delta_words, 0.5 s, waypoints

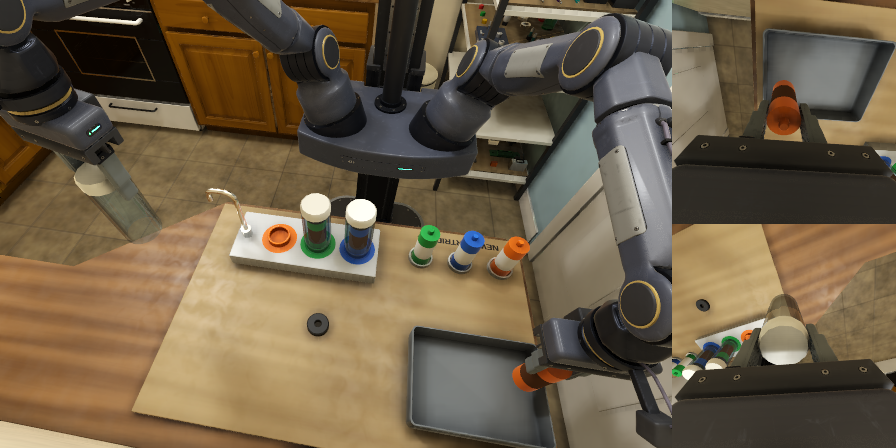R -308 344 314, 0 100 0, -92 0 38, 56. L 311 509 115, 0 100 1, -99 0 16, 38. Base. Camera 660, 1 81 58, 100 -1 0

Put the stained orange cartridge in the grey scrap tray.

R left 1 down 1 tipaway 0 close 10 L down 25 cw 1 close 10 B500500500
